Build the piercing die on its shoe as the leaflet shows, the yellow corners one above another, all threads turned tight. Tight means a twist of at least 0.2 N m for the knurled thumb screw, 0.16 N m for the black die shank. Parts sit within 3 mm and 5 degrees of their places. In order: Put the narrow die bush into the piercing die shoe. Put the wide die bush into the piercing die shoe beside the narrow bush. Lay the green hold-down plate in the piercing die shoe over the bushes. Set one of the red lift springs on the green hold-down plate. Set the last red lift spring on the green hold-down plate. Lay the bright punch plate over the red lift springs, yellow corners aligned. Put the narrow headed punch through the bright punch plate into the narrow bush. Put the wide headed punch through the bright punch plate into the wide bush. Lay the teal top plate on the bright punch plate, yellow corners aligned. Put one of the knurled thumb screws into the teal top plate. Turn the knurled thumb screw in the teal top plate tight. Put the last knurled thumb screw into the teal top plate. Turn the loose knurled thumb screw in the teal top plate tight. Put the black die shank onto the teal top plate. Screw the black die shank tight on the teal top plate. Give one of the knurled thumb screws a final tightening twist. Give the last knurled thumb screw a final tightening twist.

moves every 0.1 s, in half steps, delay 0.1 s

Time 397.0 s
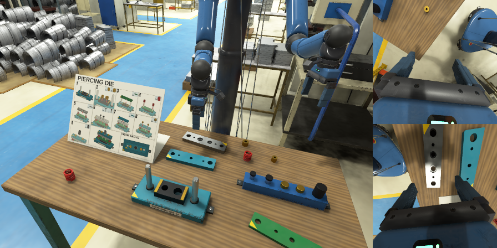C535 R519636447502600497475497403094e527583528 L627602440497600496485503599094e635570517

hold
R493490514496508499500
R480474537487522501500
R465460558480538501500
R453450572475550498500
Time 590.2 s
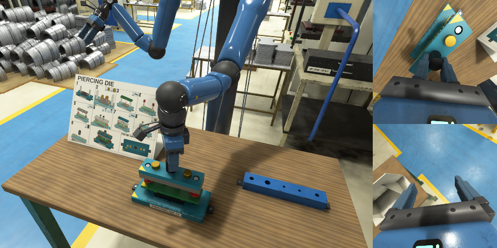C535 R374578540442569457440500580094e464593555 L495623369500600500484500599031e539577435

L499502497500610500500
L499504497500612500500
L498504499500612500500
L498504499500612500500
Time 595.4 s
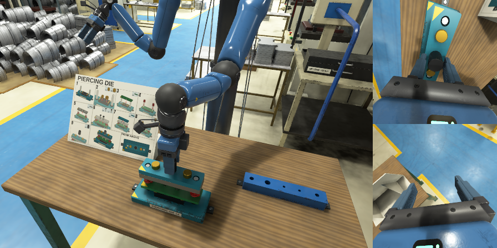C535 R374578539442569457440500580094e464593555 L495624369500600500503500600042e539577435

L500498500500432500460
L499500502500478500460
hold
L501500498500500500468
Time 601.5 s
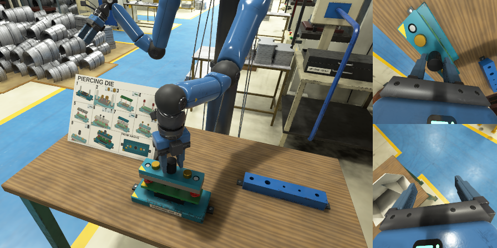C535 R374578539442569457440500580094e464593555 L494624369500600501580500560042e539576434

L503498502500384500500
L502500504500384500500
L501500503501384498500
L498500503501392498460
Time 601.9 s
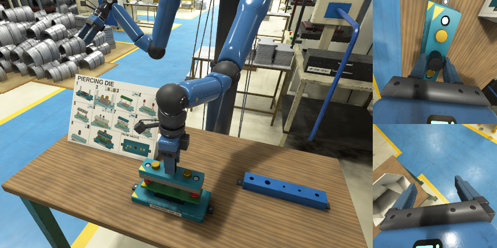C535 R374578539442569457440500580094e464593555 L495624369500600500503500600042e539576435

L499500502500434500460
L502500501500478500460
hold
hold
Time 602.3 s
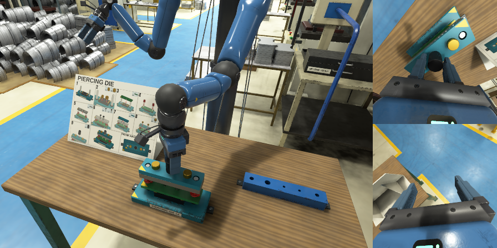C535 R374578539442569457440500580094e464593555 L495624369500600501463499593034e539577435

L501498498500502500490
L500498500500510500490
L501498498500550500490
L499500497499592502500
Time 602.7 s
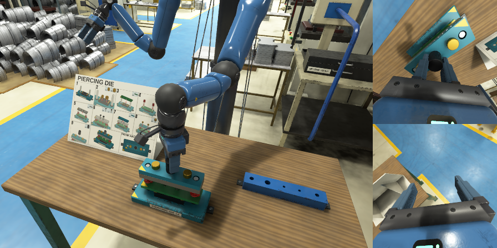C535 R374578539442569457440500580094e464593555 L495624369500600500471500596032e539576435

L499500497501612503500
L499500497502616501500
L499500497502616501500
L499500497502616501500
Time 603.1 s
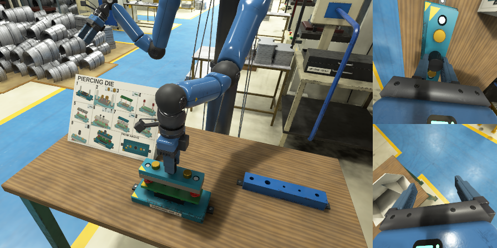C535 R374578539442569457440500580094e464593555 L495625369500600500552500585032e539576434

L498500499502616501500
L498500499502616501500
L498500499500616500500
L497500501500616500500
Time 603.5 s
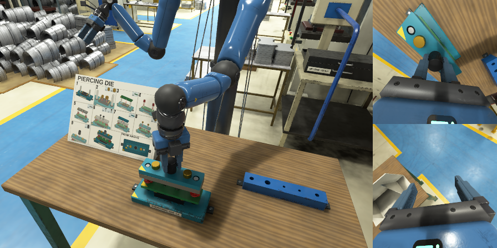C535 R374578539442569457440500580094e464593555 L494625368500600500599500513032e538576434

L499500502500616500500
L499500502500616500500
L499500502502616501500
L499500502502618501500
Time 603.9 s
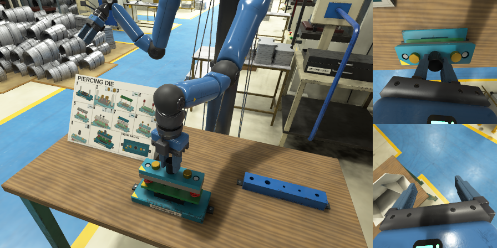C535 R374578539442569457440500580094e464593555 L493625369500600500572500431032e538576434

L501500503502618501500
L501500503502616501500
L501500503502616501500
L503500502502616501500
